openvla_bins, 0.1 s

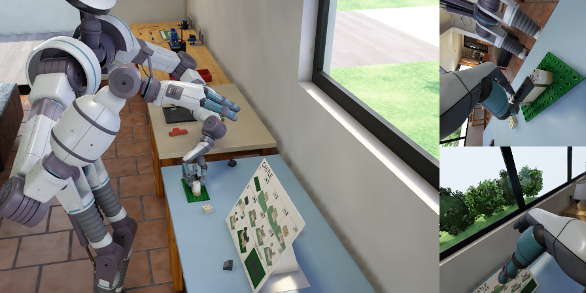R -18 -106 1304, 57 28 77, 76 16 -63, 119, tips 21 -14 152, 30 130 154, 6 130 155. L -102 152 2036, 16 98 -13, 97 -13 22, 13, tips 21 -34 153, 23 -79 154, 9 -55 79. Base. Camera 1135, 0 -89 -46

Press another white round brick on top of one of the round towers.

128 128 128 128 128 128 255 128 128 128 128 128 128 128 128 128 128 130 128 128 128 128 0 128 128 128 128 128 128 128 128 128 128 128 128
